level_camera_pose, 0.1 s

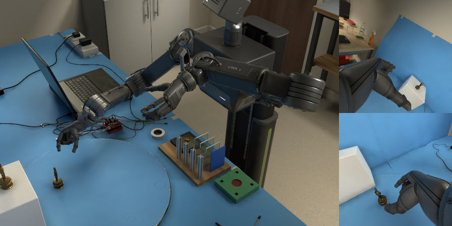R -390 1008 1138, -10 67 -74, -96 12 24, 31, tips 13 9 105, 13 70 105, 5 36 63, -8 34 56, -17 33 50. L -69 661 958, -93 36 9, 5 -12 99, 81, tips 13 10 103, 18 -89 104, 3 -89 105, -11 -90 102, -24 -88 86. Base. Camera 1142, 0 59 80, 100 0 0
R402752534490567426404512524031t500500500i500500500m500500500r500500500l500500500 L483665490407536509505488599081t500500500i500500500m500500500r500500500l500500500 B500500500

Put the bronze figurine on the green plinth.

R397765525487579440403503525032m499500500r500500499
